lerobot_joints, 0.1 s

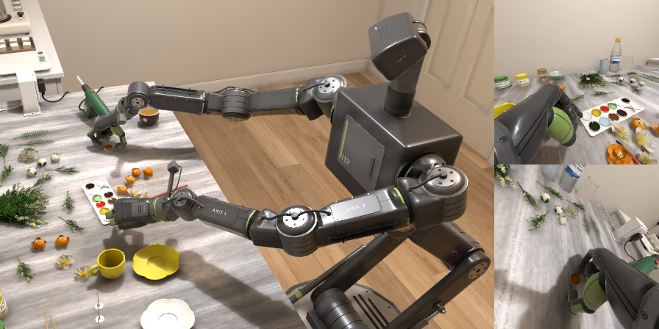R joints 54 47 -24 46 36 -62 16, 601 -599 6, 0 0 -100, 84 -54 0, 28, tips 16 17 106, 16 76 107, 6 44 74, -10 40 66, -22 39 60. L joints 72 -13 -90 42 17 -25 105, 653 -236 42, 25 -64 -73, -95 0 -32, 0, tips 21 -44 81, 17 -47 124, 6 -44 75, -10 -40 66, -22 -39 60. Torso joints 288. Camera 825 831 990, -36 -72 -59, -91 41 7
{"right_j1.pos": 53.8, "right_j2.pos": 47.1, "right_j3.pos": -23.5, "right_j4.pos": 46.2, "right_j5.pos": 36.3, "right_j6.pos": -61.6, "right_j7.pos": 16.2, "right_grip.pos": 29, "right_thumb_x.pos": 16.0, "right_thumb_y.pos": 17.4, "right_thumb_z.pos": 106.4, "right_index_x.pos": 16.4, "right_index_y.pos": 76.0, "right_index_z.pos": 107.0, "right_middle_x.pos": 6.0, "right_middle_y.pos": 43.8, "right_middle_z.pos": 74.3, "right_ring_x.pos": -10.0, "right_ring_y.pos": 40.1, "right_ring_z.pos": 65.9, "right_little_x.pos": -21.5, "right_little_y.pos": 39.1, "right_little_z.pos": 59.7, "left_j1.pos": 71.8, "left_j2.pos": -12.9, "left_j3.pos": -89.9, "left_j4.pos": 41.6, "left_j5.pos": 17.3, "left_j6.pos": -24.6, "left_j7.pos": 105.3, "left_grip.pos": 0, "left_thumb_x.pos": 21.2, "left_thumb_y.pos": -44.1, "left_thumb_z.pos": 80.6, "left_index_x.pos": 17.3, "left_index_y.pos": -46.9, "left_index_z.pos": 124.2, "left_middle_x.pos": 6.0, "left_middle_y.pos": -43.8, "left_middle_z.pos": 74.6, "left_ring_x.pos": -10.0, "left_ring_y.pos": -39.7, "left_ring_z.pos": 66.4, "left_little_x.pos": -22.1, "left_little_y.pos": -38.7, "left_little_z.pos": 59.7, "t1.pos": 287.9}

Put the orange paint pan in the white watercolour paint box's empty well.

{"right_j1.pos": 53.3, "right_j2.pos": 46.8, "right_j3.pos": -23.5, "right_j4.pos": 45.9, "right_j5.pos": 36.3, "right_j6.pos": -60.8, "right_j7.pos": 16.3, "right_grip.pos": 29, "right_thumb_x.pos": 16.3, "right_thumb_y.pos": 17.3, "right_thumb_z.pos": 106.3, "right_index_x.pos": 16.4, "right_index_y.pos": 76.1, "right_index_z.pos": 107.1, "right_middle_x.pos": 6.0, "right_middle_y.pos": 43.7, "right_middle_z.pos": 73.6, "right_ring_x.pos": -10.0, "right_ring_y.pos": 40.1, "right_ring_z.pos": 65.1, "right_little_x.pos": -21.2, "right_little_y.pos": 39.2, "right_little_z.pos": 59.8, "left_j1.pos": 71.8, "left_j2.pos": -12.9, "left_j3.pos": -89.9, "left_j4.pos": 41.6, "left_j5.pos": 17.3, "left_j6.pos": -24.6, "left_j7.pos": 105.3, "left_grip.pos": 0, "left_thumb_x.pos": 21.2, "left_thumb_y.pos": -44.2, "left_thumb_z.pos": 80.6, "left_index_x.pos": 16.9, "left_index_y.pos": -48.6, "left_index_z.pos": 124.9, "left_middle_x.pos": 6.0, "left_middle_y.pos": -43.8, "left_middle_z.pos": 74.5, "left_ring_x.pos": -10.0, "left_ring_y.pos": -39.7, "left_ring_z.pos": 66.3, "left_little_x.pos": -21.9, "left_little_y.pos": -38.8, "left_little_z.pos": 60.5, "t1.pos": 287.9}
